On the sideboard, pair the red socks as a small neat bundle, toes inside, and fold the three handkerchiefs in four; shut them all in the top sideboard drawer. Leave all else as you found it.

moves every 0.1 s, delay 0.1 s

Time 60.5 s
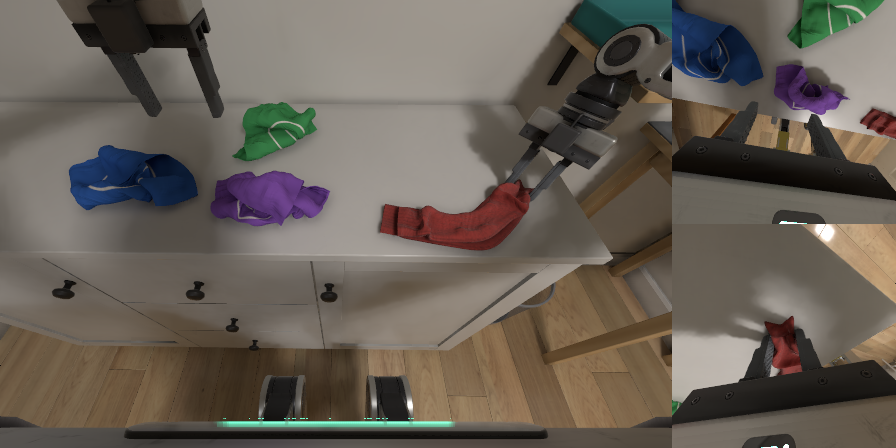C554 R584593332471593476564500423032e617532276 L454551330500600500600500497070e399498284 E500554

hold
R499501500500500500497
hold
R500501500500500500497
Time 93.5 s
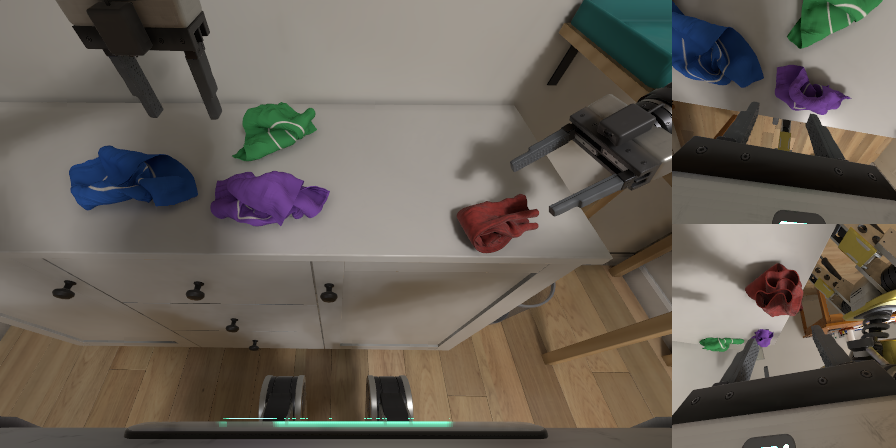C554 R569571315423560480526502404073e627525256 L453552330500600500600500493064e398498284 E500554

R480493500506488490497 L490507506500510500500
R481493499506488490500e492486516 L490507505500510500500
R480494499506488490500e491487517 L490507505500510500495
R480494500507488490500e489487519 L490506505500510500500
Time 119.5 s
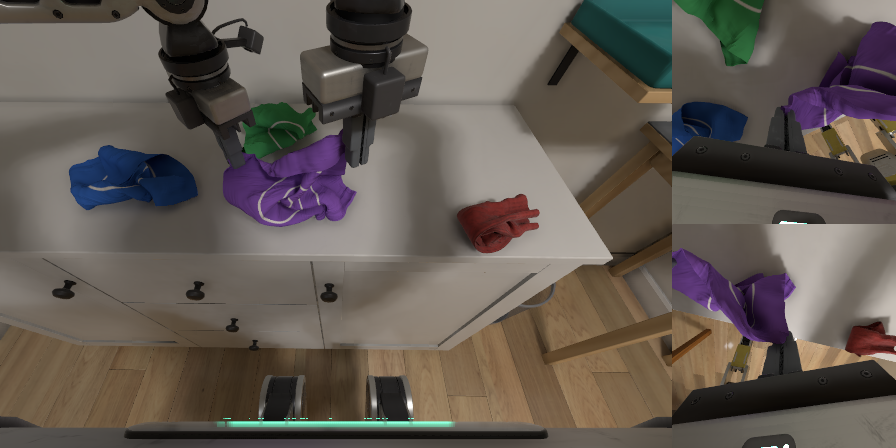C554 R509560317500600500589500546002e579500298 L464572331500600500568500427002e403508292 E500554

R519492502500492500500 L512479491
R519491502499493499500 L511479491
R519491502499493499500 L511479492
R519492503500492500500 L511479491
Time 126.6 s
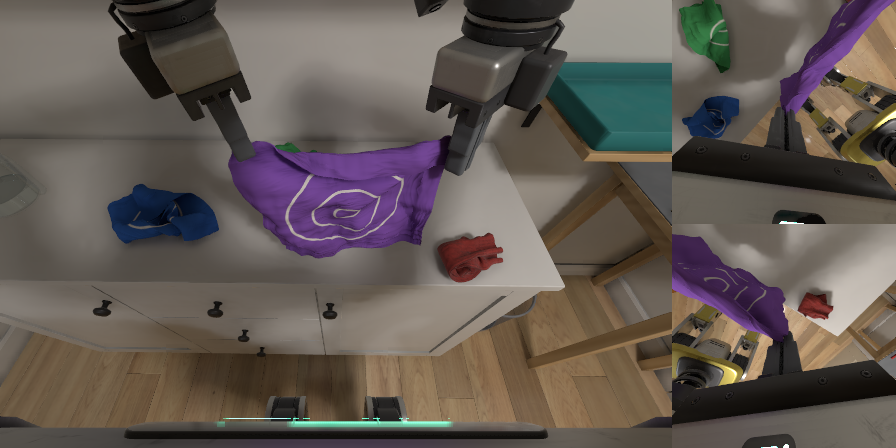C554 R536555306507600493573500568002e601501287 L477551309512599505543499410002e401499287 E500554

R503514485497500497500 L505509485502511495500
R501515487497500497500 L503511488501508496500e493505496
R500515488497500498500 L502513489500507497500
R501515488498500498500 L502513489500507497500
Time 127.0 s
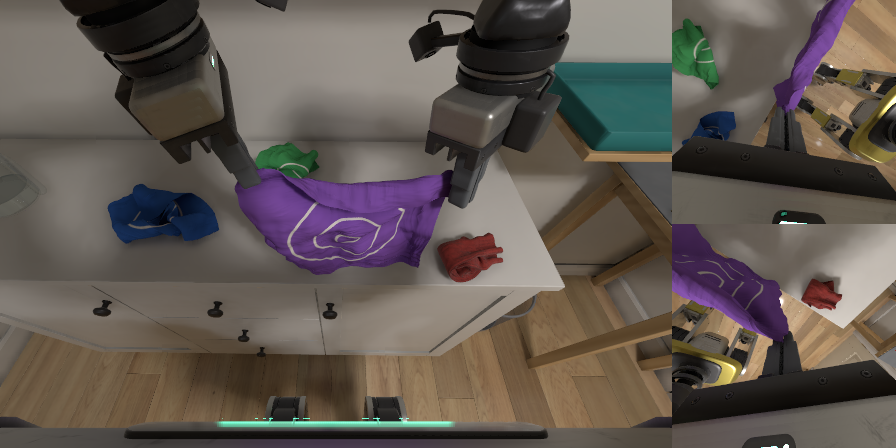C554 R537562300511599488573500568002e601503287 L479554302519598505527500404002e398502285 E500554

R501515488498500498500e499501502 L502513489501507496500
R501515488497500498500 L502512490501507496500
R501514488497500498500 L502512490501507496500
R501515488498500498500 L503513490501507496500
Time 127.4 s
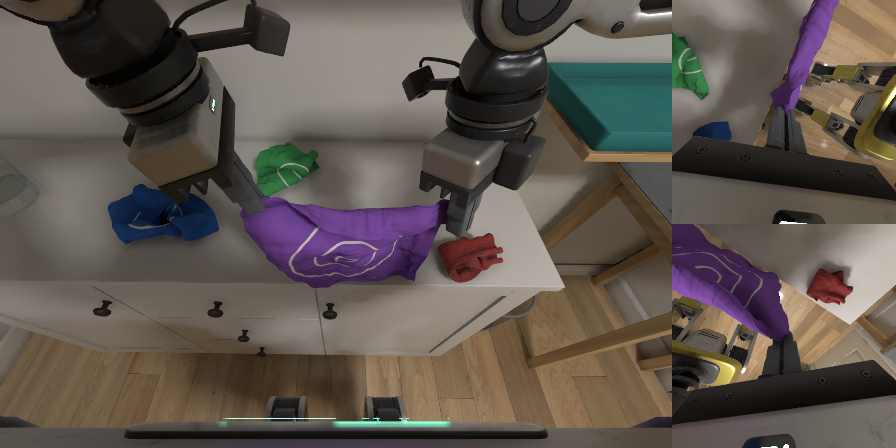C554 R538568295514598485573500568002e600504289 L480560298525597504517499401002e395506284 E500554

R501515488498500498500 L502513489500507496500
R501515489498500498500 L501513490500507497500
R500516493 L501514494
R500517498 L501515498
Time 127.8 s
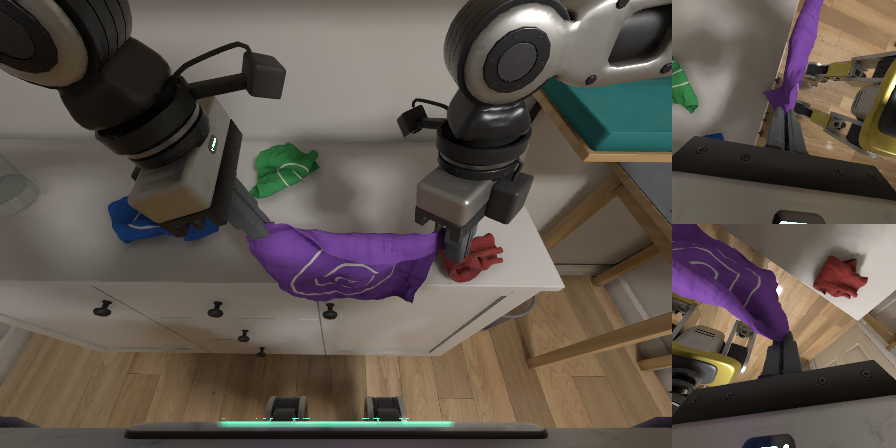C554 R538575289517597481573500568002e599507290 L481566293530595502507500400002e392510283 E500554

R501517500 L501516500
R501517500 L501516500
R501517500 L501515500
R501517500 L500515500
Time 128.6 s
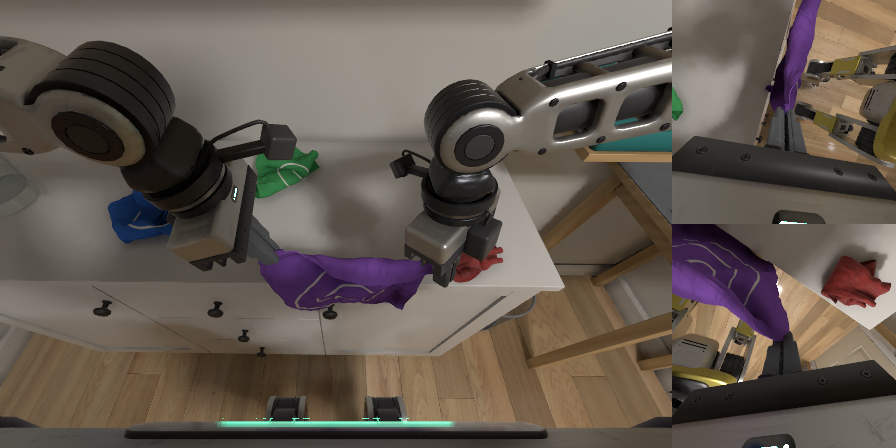C554 R539589289517597481573500568002e598515293 L481579293531595501506499400002e393516286 E500554

R500500500
hold
hold
hold
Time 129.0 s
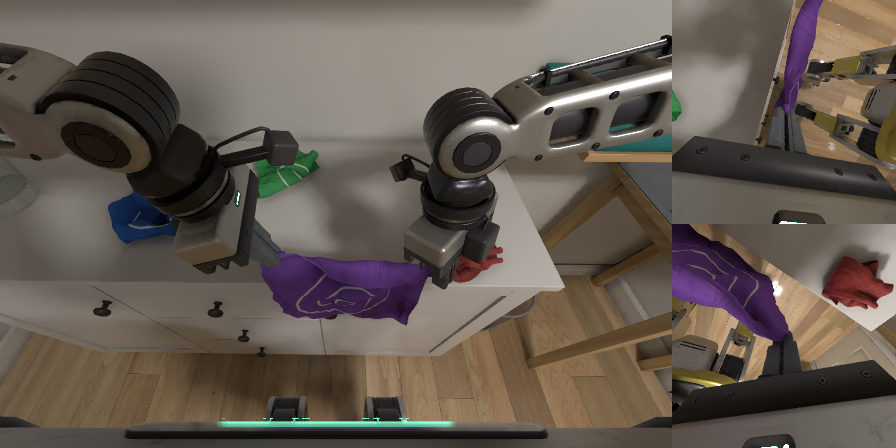C554 R539590289517597481573500568002e598516293 L481580293530595501506500400002e394516286 E500554

R500500501 L500500501
R500503507 L500503507
R500505514 L500507513
R500506517e494501503 L500508517
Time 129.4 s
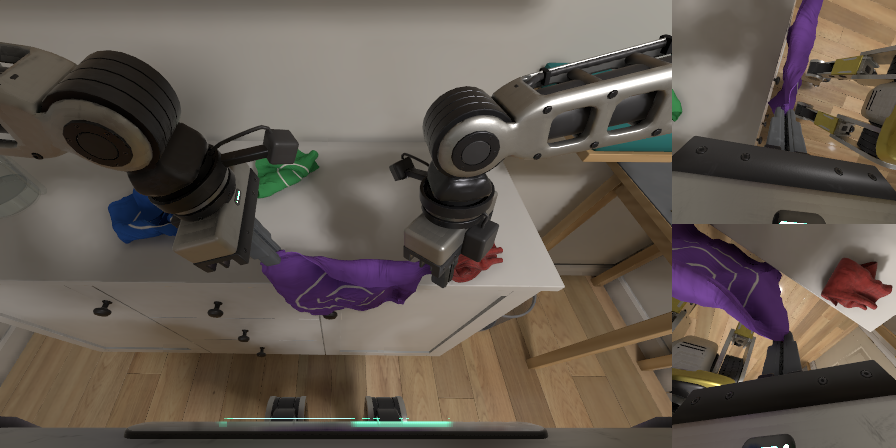C554 R539591290517597481573500568002e598516294 L481580294531595501506500400002e394517287 E500554

R501506516 L500508517
R501506516 L500508516
R500507517 L500508516
R500507517 L500507517
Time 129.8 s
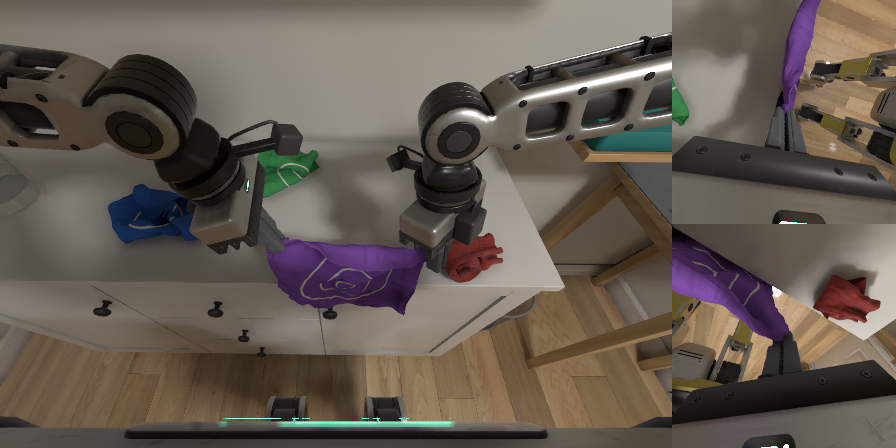C554 R539593297517597481573500568002e597517295 L481584301531595501506499400002e395519288 E500554

R500506516 L501507516
R501506516 L501508516501500499500
R500506516 L500508517
R500506516 L500507517
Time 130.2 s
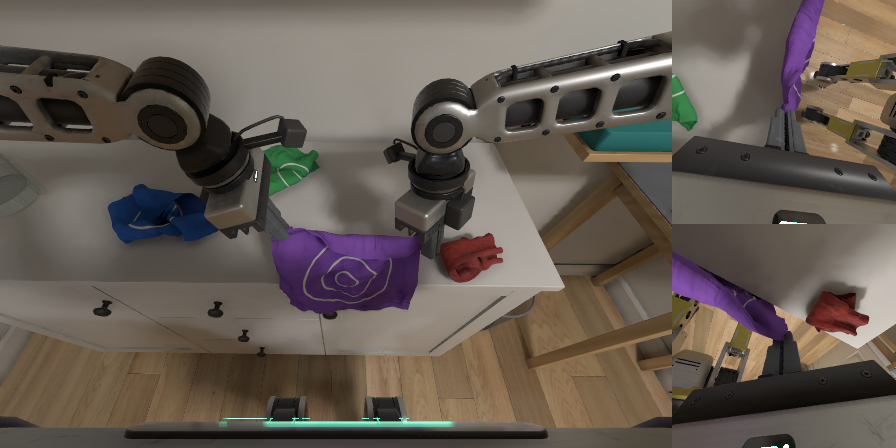C554 R539596304517597481573500568002e595519296 L482587308531595502506500400002e396521290 E500554

R500506517 L501507516
R501505518 L501506517e508500506
R500503519 L500504518
R500503519501499500500 L500503519
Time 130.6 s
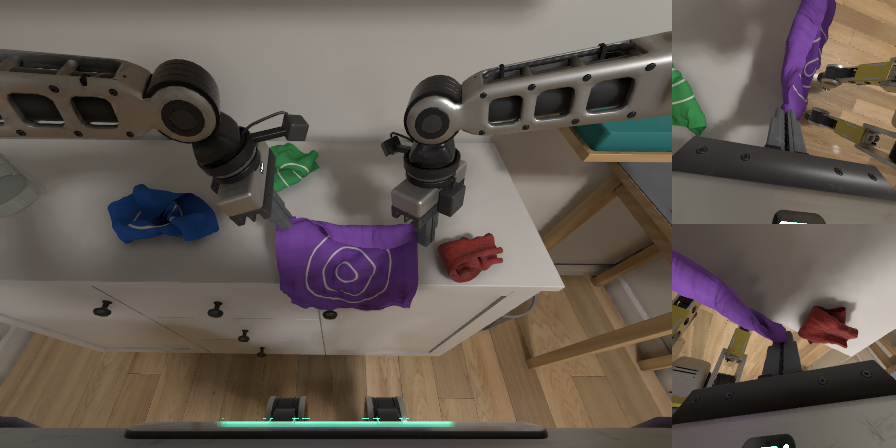C554 R539599311517597481573500568002e593521297 L482590315531595502506500400002e398522291 E500554

R500503519e494498503 L500503519
R501503519501500501500 L501503519
R500502519 L501503519
R500503519501500501500 L501503519
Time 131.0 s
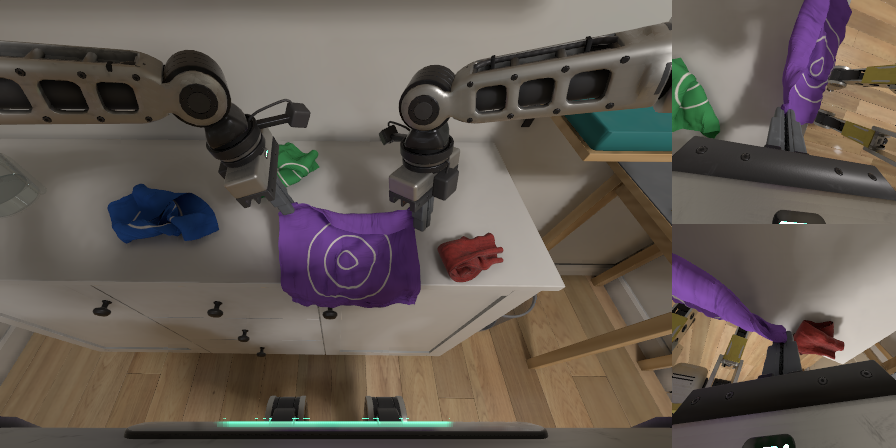C554 R540599320517597482573500569002e591521299 L482591323531595502506500400002e401523294 E500554

R500503519 L500503520
R501503519501500501500 L500504519
R500503519501500501500 L500504519
R500503519 L501503519
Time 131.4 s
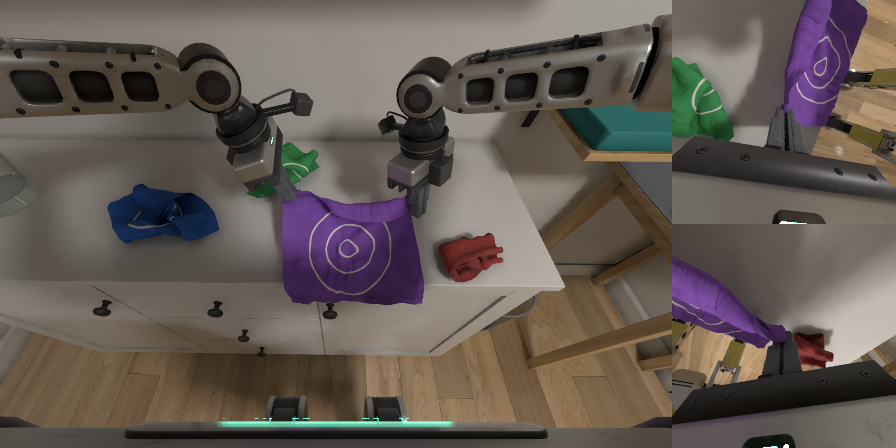C554 R540601328516597483573500569002e588523300 L482593332531595502506500400002e404525296 E500554

R500503519501500501500 L500503519e511500507
R501503519502500501500 L500503519
R501503517 L501503518
R500502511 L501502511
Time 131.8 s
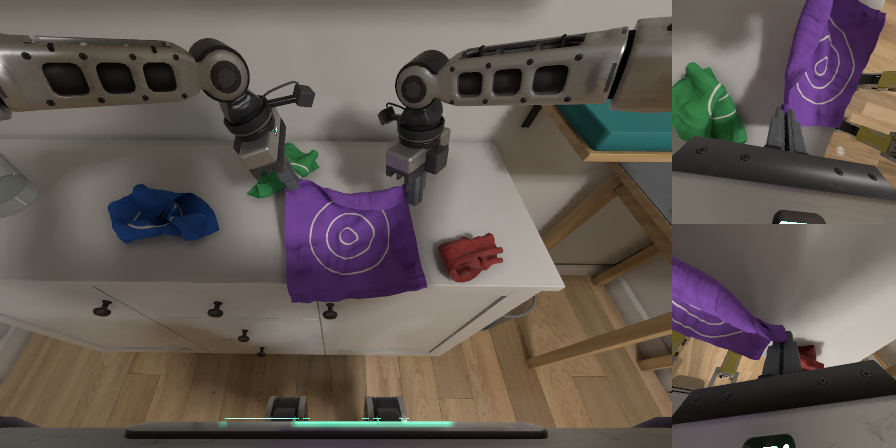C554 R540602336514598485573500568002e585525301 L483594340531595502506500400002e408526298 E500554

hold
hold
hold
hold
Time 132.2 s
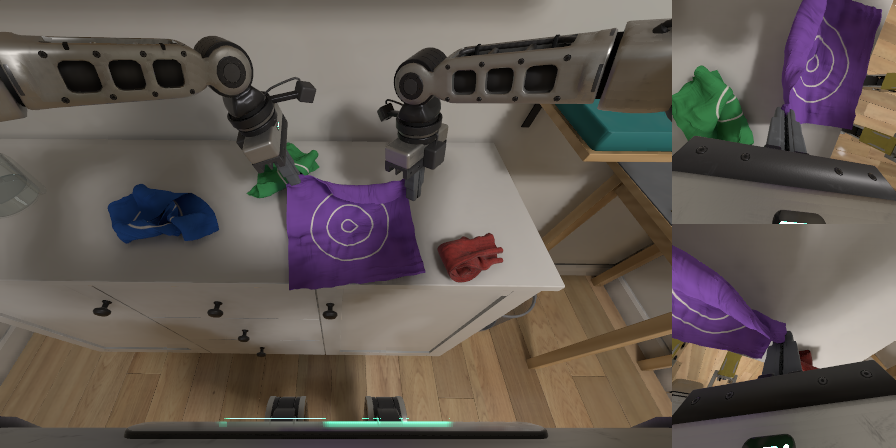C554 R540603339514598485573500569002e584526302 L483595343531595502506500400002e410527299 E500554

hold
hold
R500500502 L500501505
R500501503 L499502511
R499501504 L500502513
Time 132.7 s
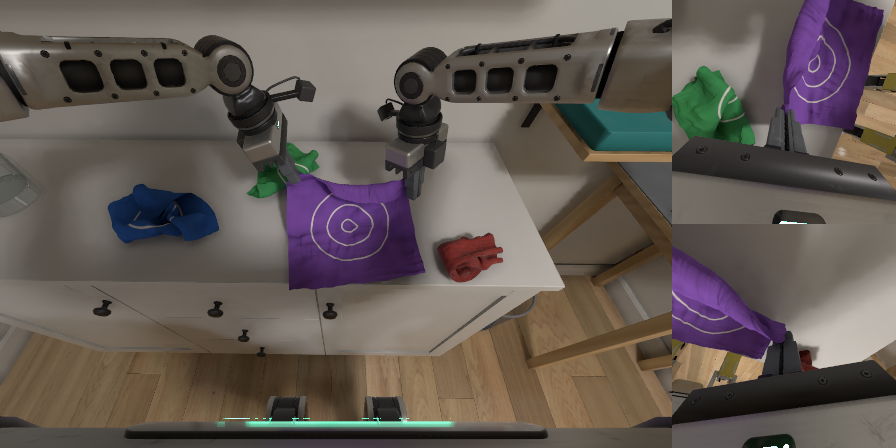C554 R540603339514598485573500568002e583525302 L483595344531595502506500400002e410527300 E500554

R499501504 L500501513
R499501504 L500501513
R499501504 L500502513
R500501504 L499502513
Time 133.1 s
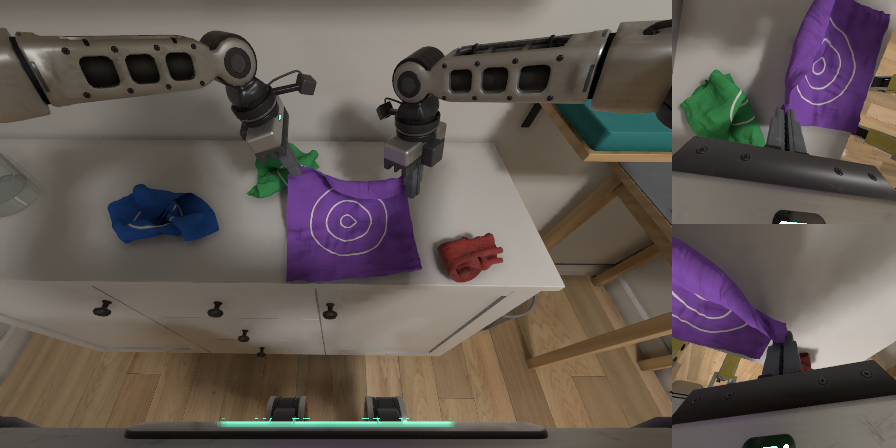C554 R540603341514598485573500568002e582526303 L483596350531595502506500400002e413528301 E500554

R500501504 L499501513
L500500508
hold
hold
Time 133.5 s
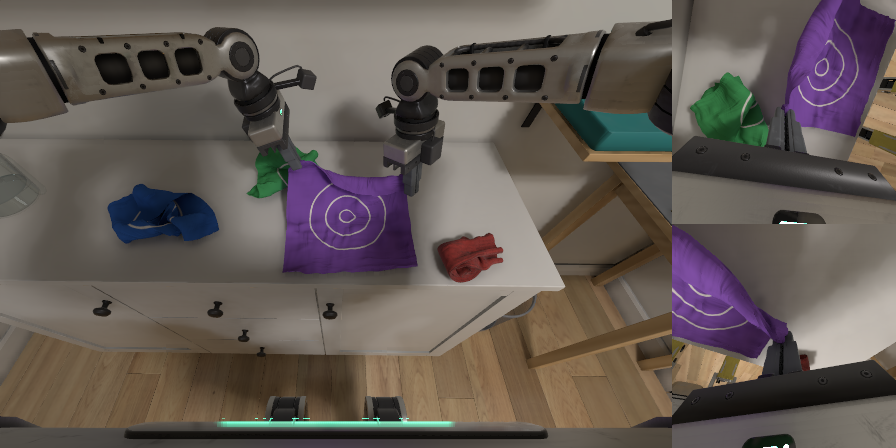C554 R540603342514598485573500569002e581527303 L483596354531595502506500400002e416530302 E500554

hold
hold
R500500497499500499500 L499501494501502500500
R500499494 L499502488502503500500
R500499492498500499500 L499502485503504500500
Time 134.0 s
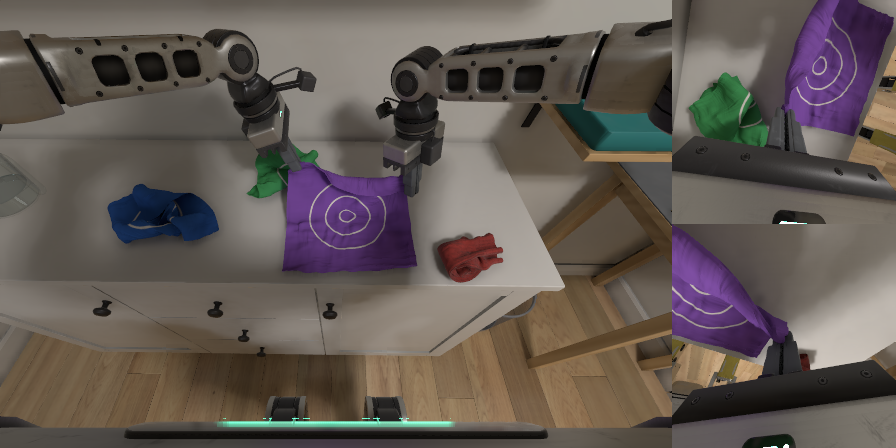C554 R540604341515598484573500569002e581527303 L483596352531595502504501400002e415530302 E500554

R500500492498500498500 L499502485504504499500e487494494
R500501492498500498500e498496501 L498502486504504499500e487495494
R500500492498500498500 L498502486503504499500
R500499492 L499502485503504499500
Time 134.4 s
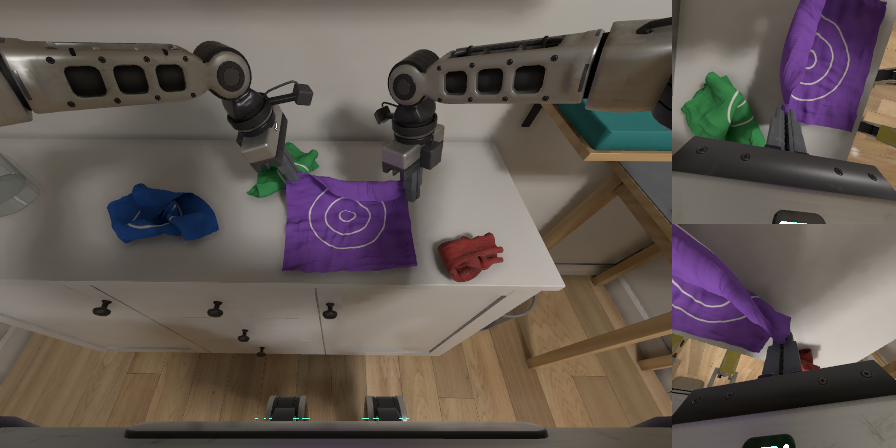C554 R540603338517597482573500568002e581526303 L482597346533594506499507400002e410528299 E500554

R500500491498500498500 L499503485503503500500
R501501491498500498500 L500503486504504500500
R500503491497500498500 L499505486504504500500
R500504490497500498500 L499506486504504500500
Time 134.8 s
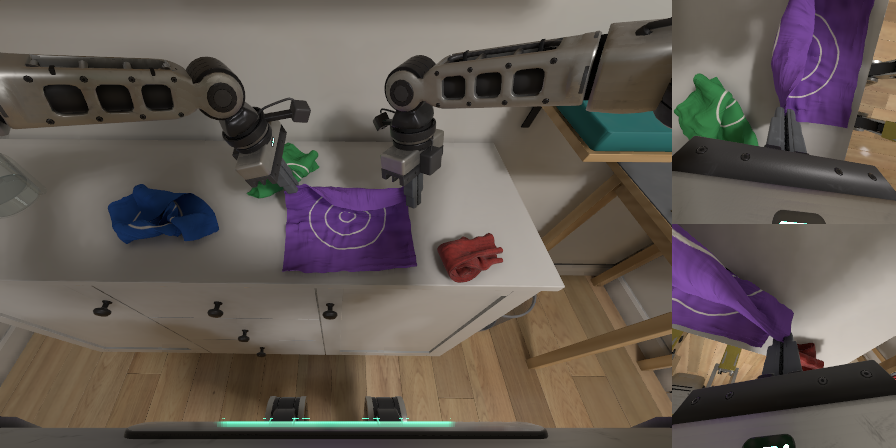C554 R540604334520596479573500568002e581526303 L482598340533594509493512401002e405528297 E500554

R500504489497500497500 L499506486505504500500
R500504489497500497500 L500506486505505500500
R500505490497500497500 L500506486505505500500
R500505490497500498500 L500506486505504500500
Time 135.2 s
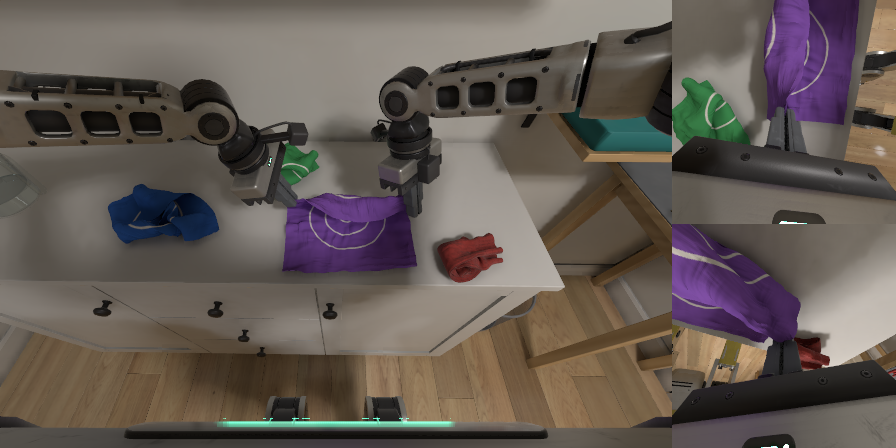C554 R540606330523594475573500568002e580527303 L481601334534593514487519403002e402529294 E500554

R501504489497500498500 L499506486505504500500
R501503489498500497500 L499505486504504499500
R500504489498500497500 L499506486504504500500e494501495
R500505489498499498500 L500508487505505501500e496500497
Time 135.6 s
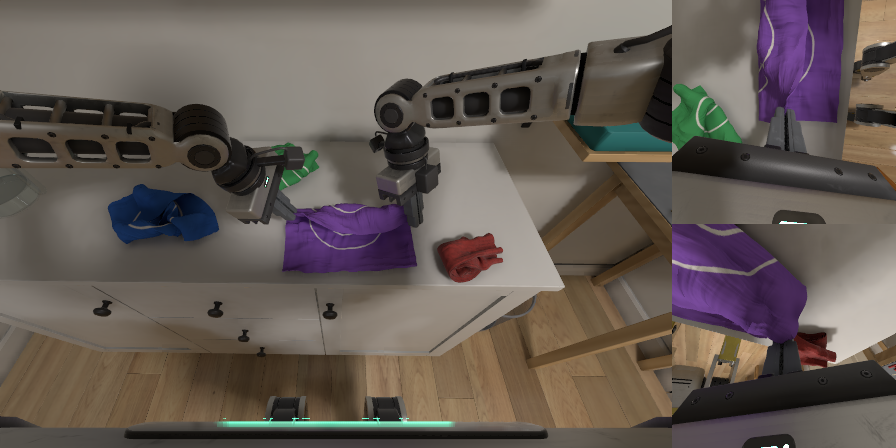C554 R540607325527592471573500568002e580528304 L481603328536592518481526405002e398530292 E500554

R500507488497500498500 L501509488506505501500
R501508488498500498500 L500510487506504502500
R500507488498500498500 L499510486505504502500
R501507487498500498500 L500510487505504502500
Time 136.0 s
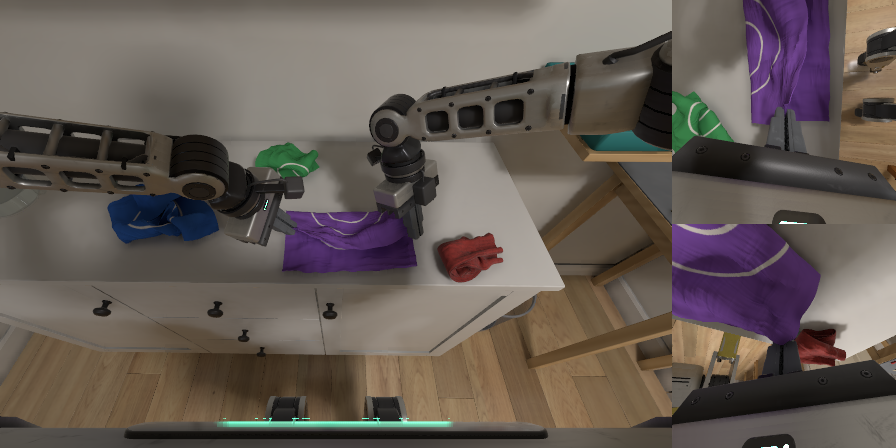C554 R540610320530590469573500569002e579529304 L481607322535591523474533409002e397531291 E500554

R500508487498500498500e499501500 L500510487505504502500
R500508488498500498500e496500501 L500510487506505502500
R500507488498500498500e499504500 L499510487506505502500
R500507487498500498500e499505500 L500510487505504501500
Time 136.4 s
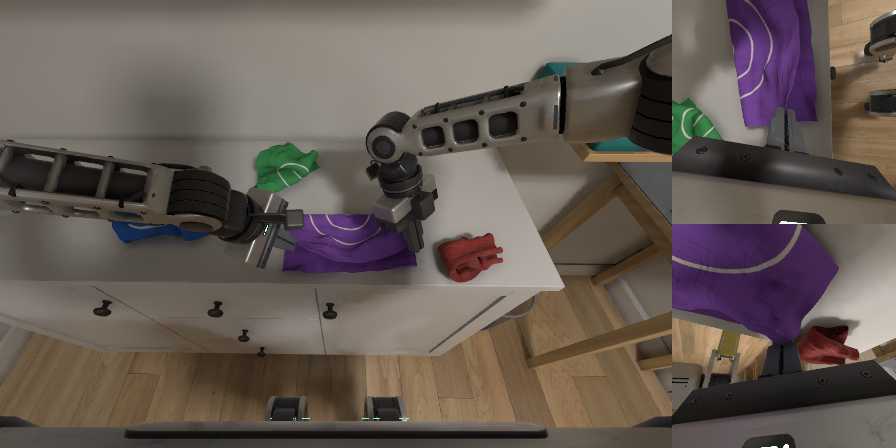C554 R540614315532588466573500568002e578531304 L481612317534589528467540414002e396535289 E500554

R501507488498500499500 L500509488505504501500
R500504493 L500505493
R500502497499500499500
R500500500
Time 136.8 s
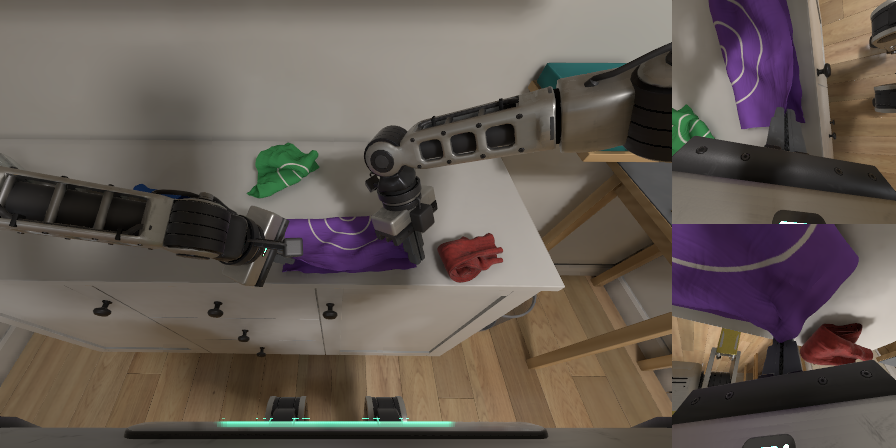C554 R540616311534587464573500568002e578532304 L481615313535588532463544418002e395539288 E500554

hold
hold
R500503499 L500503498
R500506497 L499505496
R501507496 L499507496
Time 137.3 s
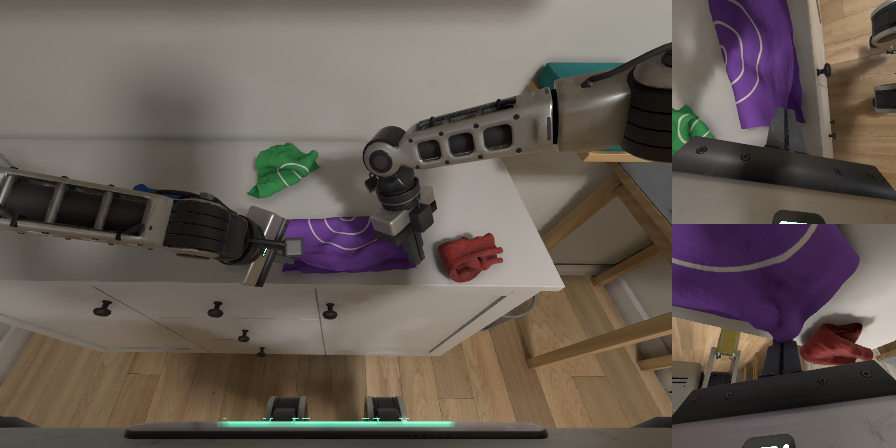C554 R540616311534587463573500568002e578533304 L481615312535588532463544418002e395539288 E500554

R501506497 L499506496
R500504498 L500504498
L500501499
hold
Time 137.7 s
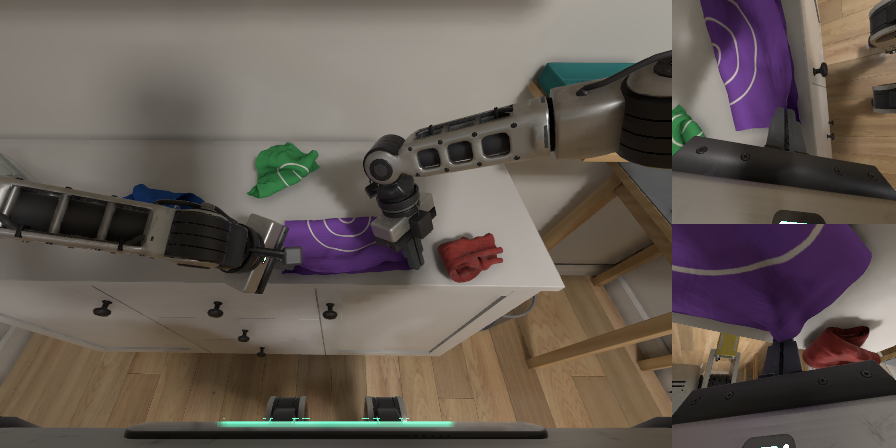C554 R540619309534586463573500568002e578534304 L480618311535588532463544418002e395541287 E500554

hold
R500500500500500500508 L500499500501500501510
R500500500500500500518 L499498500501500501518
L499497499500500500500
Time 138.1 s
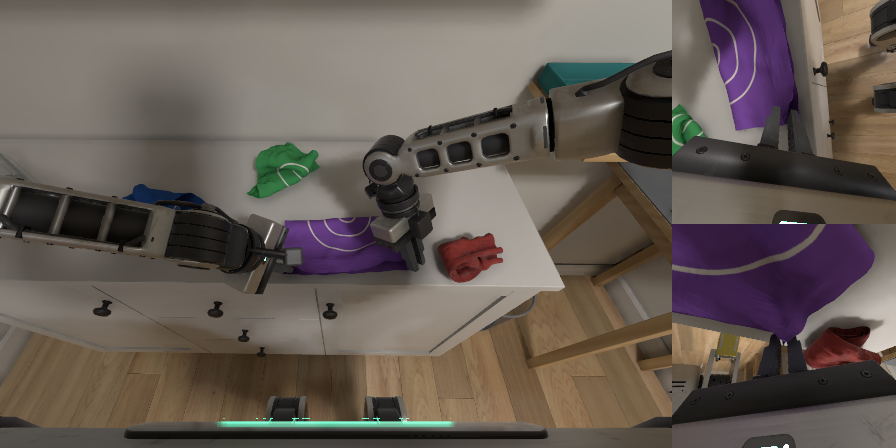C554 R540619309534586463573500568020e578534304 L480617311534588532463544418021e395541288 E500554

R500499500500500500510 L499497499500500499510
L500497499
R500499500500500500505 L500498499500500500505
L499498499
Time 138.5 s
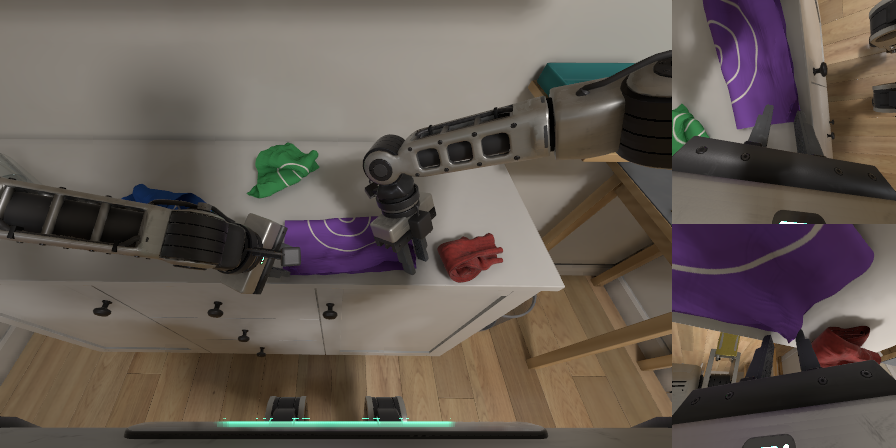C554 R540618309534586463573500568035e578534304 L480616310535588532463545418036e395540287 E500554

R500498500501500501500 L498497499499500500500
R500491501503501503500 L496493500496498500500
R500484502505503504503 L495488500493495501503
R500480502505504505500 L494486501491493501500
